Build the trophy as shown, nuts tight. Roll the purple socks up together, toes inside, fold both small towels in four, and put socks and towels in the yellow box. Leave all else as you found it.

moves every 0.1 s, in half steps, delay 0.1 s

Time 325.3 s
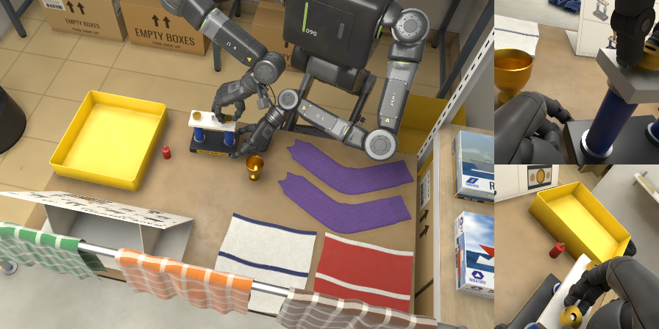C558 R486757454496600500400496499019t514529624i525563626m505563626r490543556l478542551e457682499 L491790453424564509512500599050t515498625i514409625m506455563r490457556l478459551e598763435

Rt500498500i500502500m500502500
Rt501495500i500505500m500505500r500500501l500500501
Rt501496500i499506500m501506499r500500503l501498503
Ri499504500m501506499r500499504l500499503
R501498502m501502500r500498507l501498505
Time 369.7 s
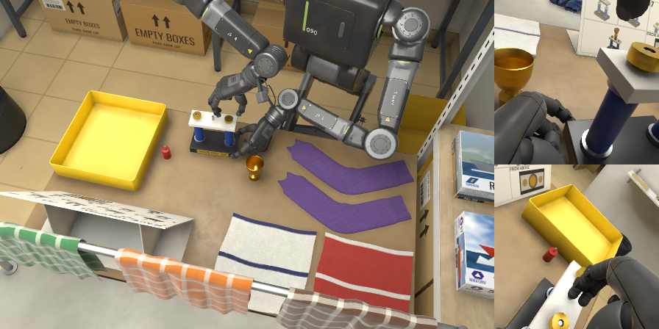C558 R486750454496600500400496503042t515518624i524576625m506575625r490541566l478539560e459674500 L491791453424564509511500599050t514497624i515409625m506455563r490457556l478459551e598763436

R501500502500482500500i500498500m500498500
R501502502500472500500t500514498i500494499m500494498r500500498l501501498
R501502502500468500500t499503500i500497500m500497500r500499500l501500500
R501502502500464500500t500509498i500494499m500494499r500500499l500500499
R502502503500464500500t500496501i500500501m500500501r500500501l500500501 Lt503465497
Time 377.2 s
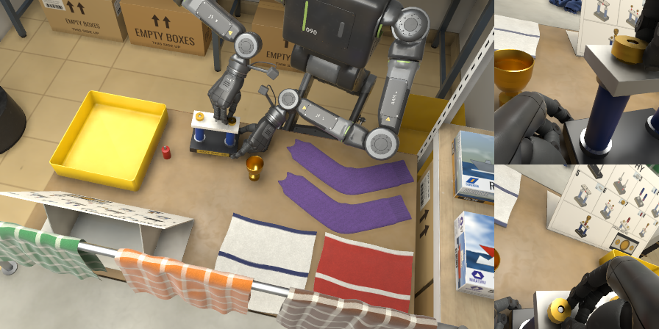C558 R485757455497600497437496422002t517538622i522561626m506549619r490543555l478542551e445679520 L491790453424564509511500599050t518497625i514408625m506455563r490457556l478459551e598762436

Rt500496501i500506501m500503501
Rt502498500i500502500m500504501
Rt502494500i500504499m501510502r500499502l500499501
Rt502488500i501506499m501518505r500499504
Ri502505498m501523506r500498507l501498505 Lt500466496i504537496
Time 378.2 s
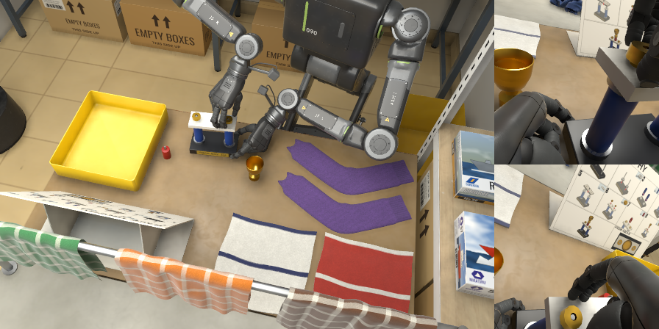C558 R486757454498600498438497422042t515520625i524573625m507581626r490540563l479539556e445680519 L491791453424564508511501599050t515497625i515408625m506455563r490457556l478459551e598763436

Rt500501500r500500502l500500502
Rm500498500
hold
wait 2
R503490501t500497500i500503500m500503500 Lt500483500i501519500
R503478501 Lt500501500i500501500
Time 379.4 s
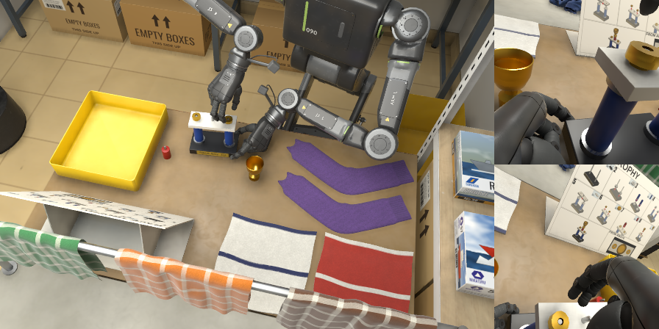C558 R485750454498600498439497421041t515519625i524575625m506575626r490540566l479539559e445676524 L491791453424564508511500599054t515499625i514405624m506455563r490457556l478459551e598763436

R447492492502468499500 Li501496501m500501506r500501503
R438498490502464499500 Lt500503500i501499500m500500506r500502507l501502506
R438500490502466499500 Lm500500506
R438500490500464500500 Li500502500m500501505r500500504l500500503
R440500489500464500500 Lm500501504r500500502l500500502
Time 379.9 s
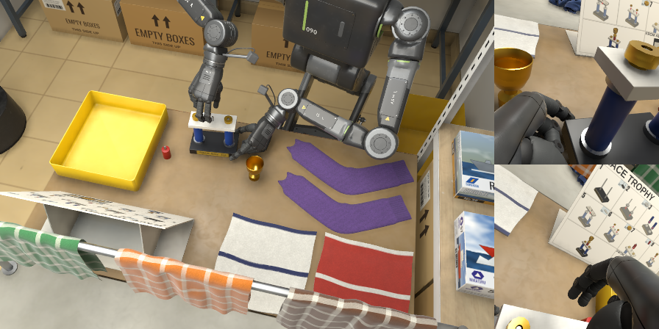C558 R472747452499600499460498408041t515519625i524575625m506575626r490540566l479539559e439680539 L491791454424564508511500599061t515505625i515401625m506456570r490459563l479461557e598762436

R440500489501464502500 Lr500500502
R439498488501464502500
R437498489500464500500 Ll501500501
R438500490500464500500 Lr500500501
R440500489500462500500
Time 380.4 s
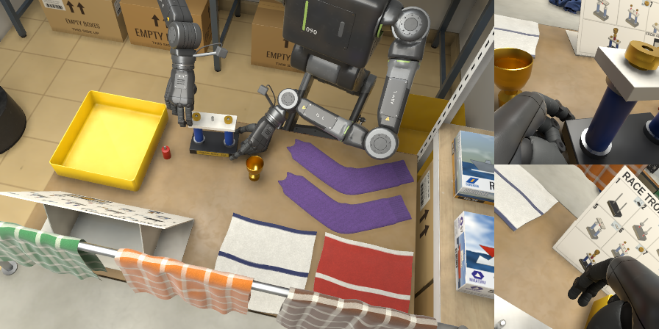C558 R457748449500600499490499400041t515519625i524575625m506575626r490540566l479539559e437686548 L491791453424564508511500599060t515505625i515402625m506457574r490459565l478461559e598762436

R440500489501462502500
R443506490503464501500
R448514491501466502500
R460530491500468500500e496526474
R470548492500468500500e497528476
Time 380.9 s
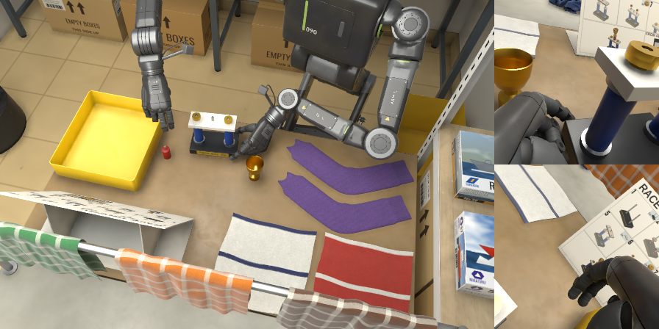C558 R442750447500600500521500402041t515519625i524575625m506575626r490540566l479539559e436691546 L491791453424564508511500599060t515505625i515402625m506457574r490459566l479461559e598762436

R483566494500472500500e496534470
R491576496498476501500e497542476
R496574498498484501500e499536482
R499564498499492503500
R502548499
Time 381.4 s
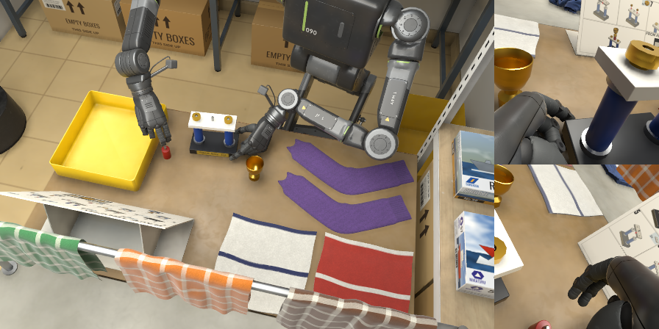C558 R436766445500600500542500409041t515519625i524575625m506575626r490540566l479539559e435700540 L491791453424564509511500599060t515505625i515402625m506457574r490459566l479461559e598763436

R504540502
R503526501500500500500
R503516501
R503506501
hold
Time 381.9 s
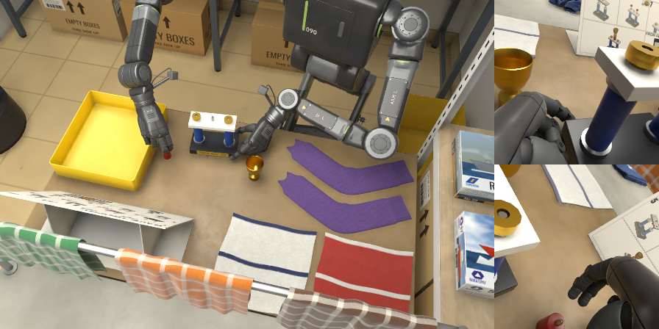C558 R436775445500600501543501410041t515519625i524575625m506575626r490540566l479539559e435704538 L491791453424564508511500599060t515505625i515402625m506457574r490459566l479461559e598762436

hold
hold
hold
R503506501 Lt500496500i500505500
R503518501
R503528501 Lt500496500i500505500
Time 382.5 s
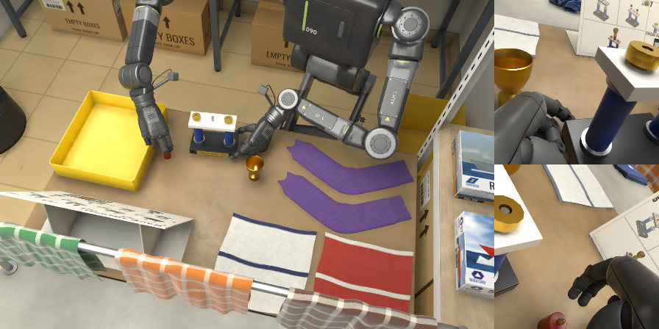C558 R436777445500600501543501410041t515519625i524575625m506575626r490540566l479539559e435704538 L491791453424564508511500599056t515502625i515405625m506457574r490459566l479461559e598762436

R501530502 Lt500496500i500499500
R501532502 Lt500496500
R501532502 Lt500496500
R503526501 Lt500496500i500508501
R503518501 Lt501483500i501522501m500500498r500500498l500500498
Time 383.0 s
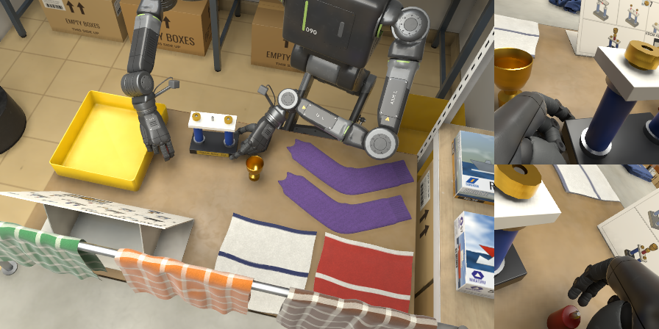C558 R436785445500600501543501410041t515519625i524575625m506575626r490540566l479539559e435708537 L491791454424564509511500599052t515497625i515404625m506457574r490459566l479461559e598762436

Lt502470498i502534499m500500497r500500497
Lt502466496i502535497m500500497l501500497
Lt502465496i502535497m500500497r500500497
Lt502465496m500500497r500500497l501499498
Lm500500497l500500498
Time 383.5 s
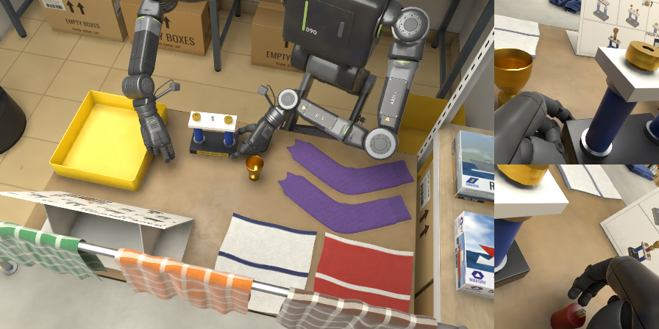C558 R436787445500600501543501410041t515519625i524575625m506575626r490540566l479539559e435710536 L491791453424564508511500599049t515496625i515408626m506457570r490459562l479461556e598762436

Rt500506500i500496500m500495500 Lm500500497r500500497l500500498
hold
Rt500506500i500496500m500494500 Lm500500497r500499497l500499498
Rt500505500i500496500m500494500
Rt500504500i500496500m500494500
Rt500504500i500496500m500494500 Lm500499498r499499498l500499499
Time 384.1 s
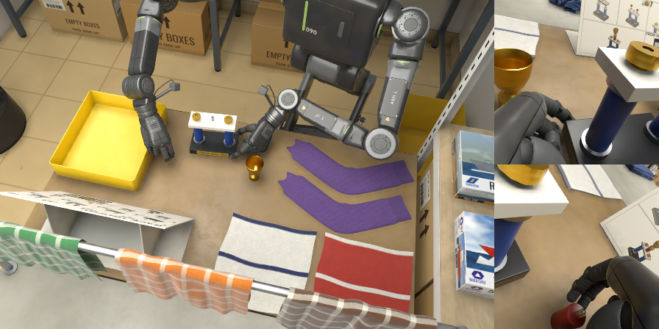C558 R436787445500600501543501410028t515526625i524570625m506568626r490540566l479539559e435710536 L491791453424564509511500599049t515496625i515408626m506457565r490459558l479460553e598762436

Rt500505500i500496500m500494500
Rt499500500i500496501m500499500
Ri500496500m500500499
Rt500504499i500499500m500497499
Rt502517496i499496498m500491497r500500499l500501499
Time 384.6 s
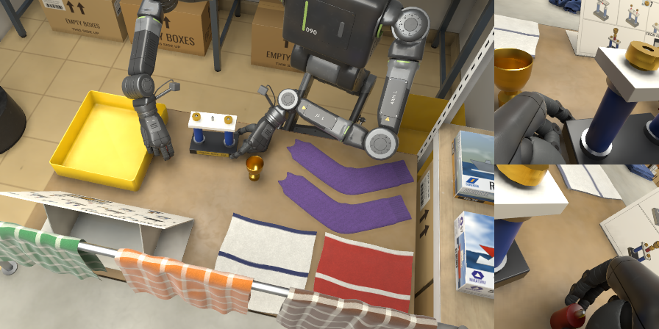C558 R436787445500600501543501410022t515527625i524564626m506564626r490540566l479539559e435710536 L491791453424564509511500599049t515496625i515408626m506456563r490458556l478459552e598762436

Rt503526491i499491496m499487495r500500497l500500497
Rt503525491i498490496l501500497
Rt502524491i498489496m499487494r500500497l501501497
Ri498488497m500486494r500500497l501501498
Rt502522492m500487494r500500497l500500498
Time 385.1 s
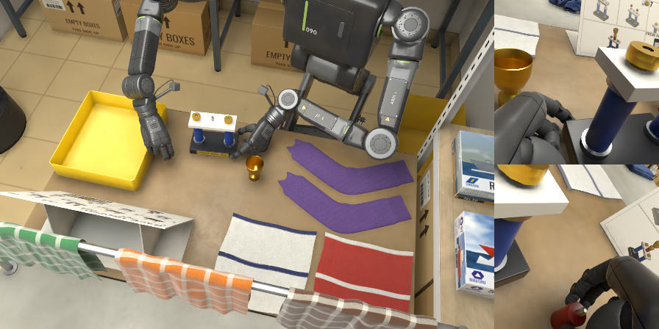C558 R436787445500600501543501410018t516531624i523565625m506563626r490540563l479539556e435710536 L491791453424564509511500599049t515496625i515408626m506456563r490458556l478459552e598762436

Ri499489497r500500497l500500498
R503496501
R503486501r500501497l500501498e500488500
R503472501
R503452501
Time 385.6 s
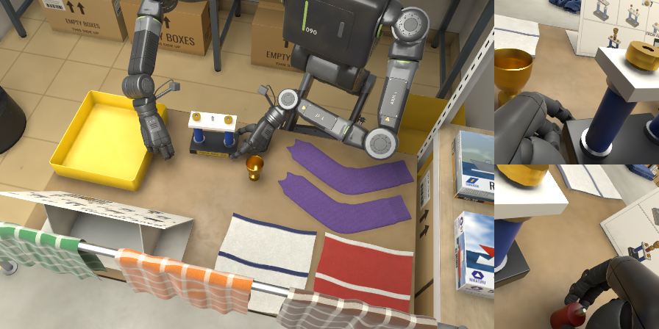C558 R436787445500600501543501410018t515531624i524564625m507563626r490540559l479540553e435709536 L491791453424564509511500599049t515496625i515408626m506456563r490458556l478459552e598762436

R503438501r499501499l500501499
R503422501
R503414501e499466514
R503408501r500501499e501458513
R504406502
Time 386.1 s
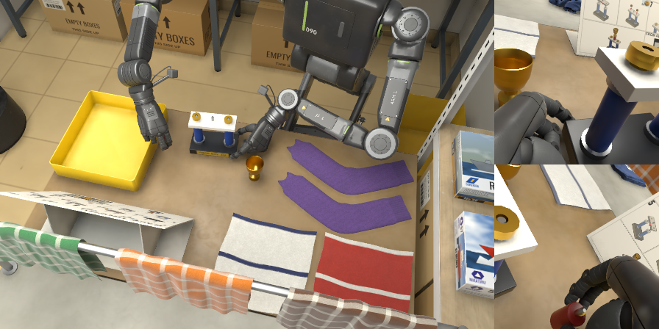C558 R436771445500600500542500409018t515531624i524564625m507563626r490542557l478541551e435702539 L491791453424564509511500599049t515496625i515408626m506456563r490458556l478459552e598762436

R511412503
R519420505
R536434509
R553446515
R571460521e503474524
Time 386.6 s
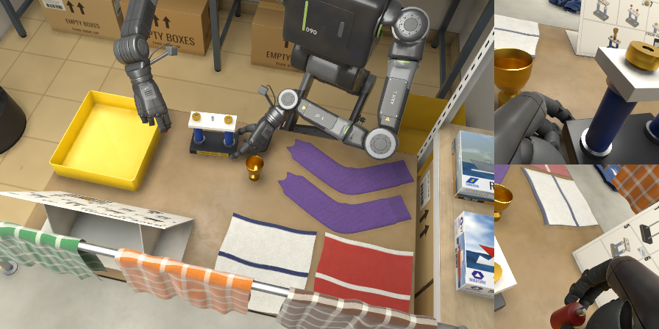C558 R439751446500600500542501409018t515531624i524564625m507563626r490542556l478541551e435694543 L491791453424564509511500599049t515496625i515408626m506456563r490458556l478459552e598762436

R581468522t503524491i497488496m499486494r500501499
R586476523t503527489i497487495m499485493
R586480523t503530488i497485495m499483492
R582490523t503531487
R576500522i498484495
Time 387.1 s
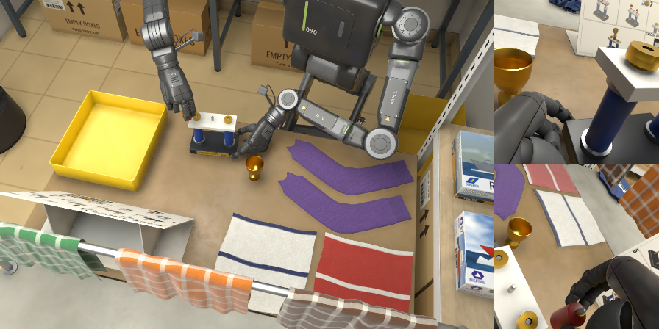C558 R458744451499600500543501409017t516531624i523564625m506562625r490543556l478541551e436689548 L491791453424564509511500599049t515496625i515408626m506456563r490458556l478459552e598762436

R564510518
R550514514e502494499
R536514509e502492499
R523508507
R514502503t503528489i498486495m499484493
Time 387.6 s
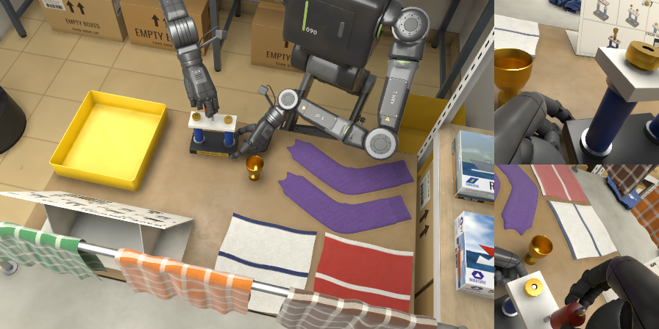C558 R472746455500600501543501410017t516531624i524564625m507562625r490543556l478541551e436688549 L491791453424564509511500599049t515496625i515408626m506456563r490458556l478459552e598762436

Rt502522492i498489496m499487494
hold
hold
R501504502497500499500
R501508502495500499500
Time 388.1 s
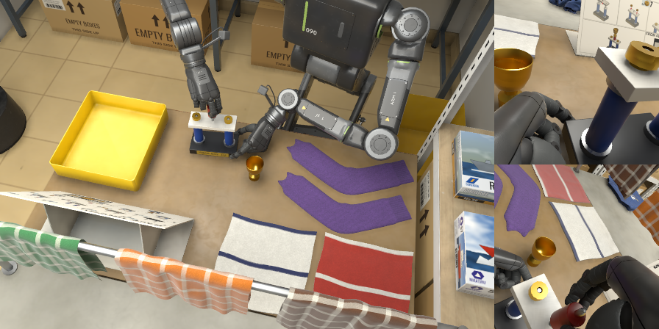C558 R474747455500600501543501410018t516531624i524564625m506562625r490543556l478541551e436688549 L491791453424564509511500599049t515496625i515408626m506456563r490458556l478459552e598763436

R501510502496500498500
hold
R503504501
R503504501
R503504501
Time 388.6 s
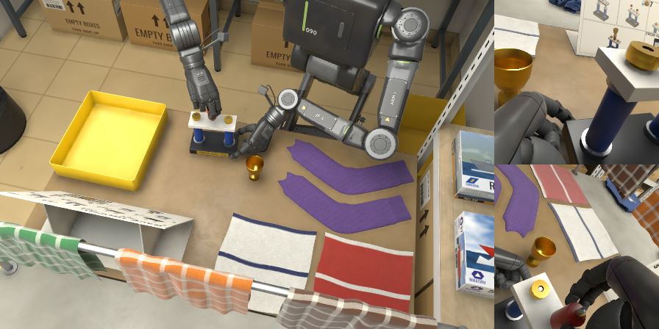C558 R474749455501600498543498410018t516531624i524564625m506562625r490543556l478541551e436689550 L491791453424564509511500599049t515496625i515408626m506456563r490458556l478459552e598763436

R503504501
R503504501
R503504501
R503502501
R503504501
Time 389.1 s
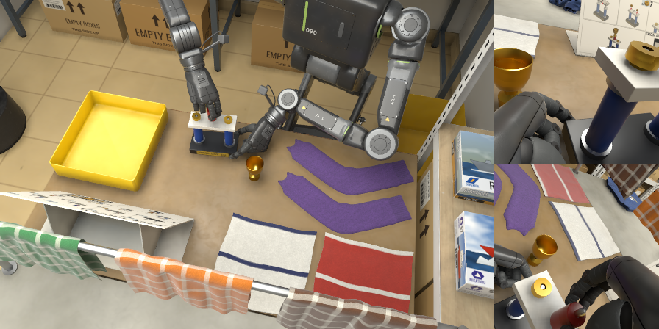C558 R473751455501600498543498410018t516531624i524564625m506562625r490543556l478541551e436690549 L491791453424564509511500599049t515496625i515408626m506456563r490458556l478459552e598763436

R503504501
R503504501
hold
hold
hold
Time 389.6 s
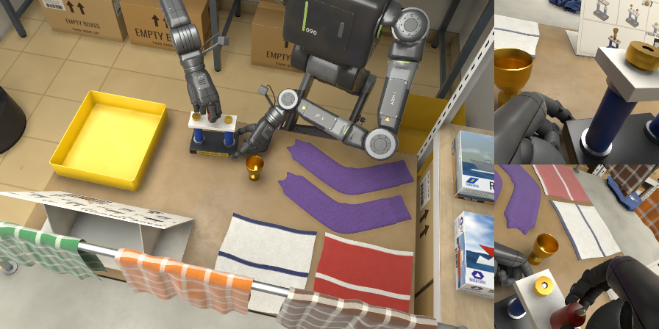C558 R473752455501600498543498410018t516531624i524564625m506562625r490543556l478541551e436690549 L491791453424564509511500599049t515496625i515408626m506456563r490458556l478459552e598763436

R503500501
R503502501
R503504501
R501504502
R502504503
R501504502
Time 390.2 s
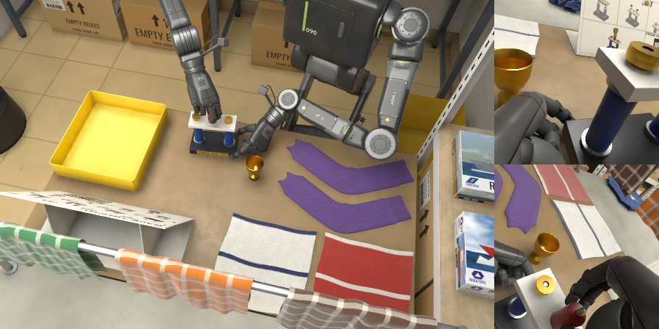C558 R473753455501600498543498410017t516531624i524564625m506562625r490543556l478541551e436691549 L491791453424564509511500599049t515496625i515408626m506456563r490458556l478459552e598763436

R503506501t501525491i498487496m499485493
R503506501t502528489i498486495m499484492
R501508502t502531487i498484494m499483491 Lt501465496m500499500r500499499l500499499
R501510502m499483492
R501512502i497485495
hold
R501512502
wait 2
R501508502
R501504502
R501500502
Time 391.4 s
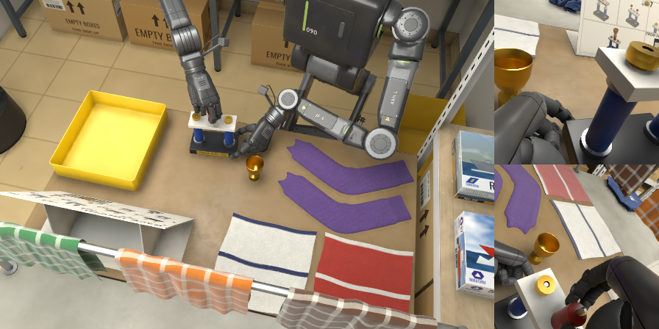C558 R474753455501600498543497410017t515531624i523564625m506562625r490543556l478541551e436691549 L491791453424564508511500599050t515496625i515408626m506455563r490457556l478458551e598763436

R501496502
R501494502
hold
R503494501t502527489i498485495m500483492
Rt502530487i498484494m500482491
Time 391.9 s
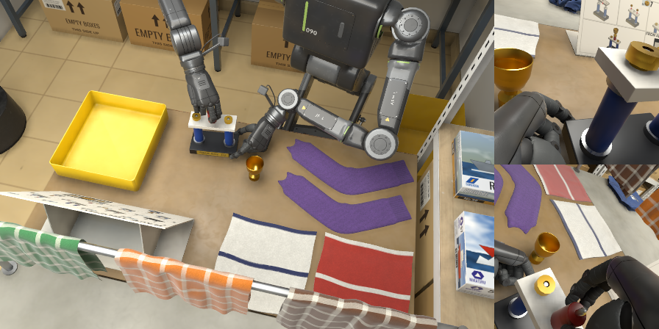C558 R474753455501600498543498410017t515531624i523564625m506562625r490543556l478541551e436691549 L491791453424564509511500599050t515496625i515408626m506455563r490457556l478458551e598763436

hold
Rt502526490i498487495m498484492
Rt503529488i497486495m497483491
R503494501t503531487i497485495m498482491
R503488501
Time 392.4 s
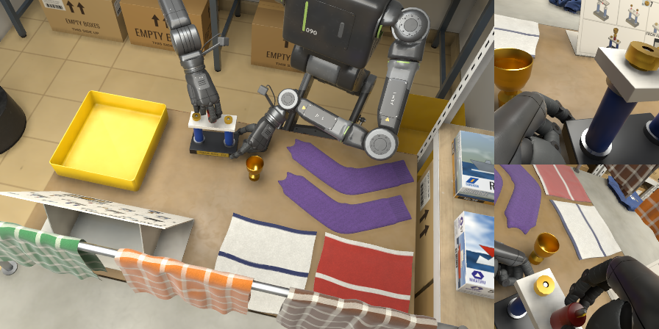C558 R474753455501600498543498410017t515531624i524564625m505562625r490543556l478541551e436691549 L491791453424564509511500599050t515496625i515408626m506455563r490457556l478458551e598763436

R502482499t503528489i498486495m500484493
R503480501t502523492i498488496m500486494
R503482501
R503486501t502524492
R503490501
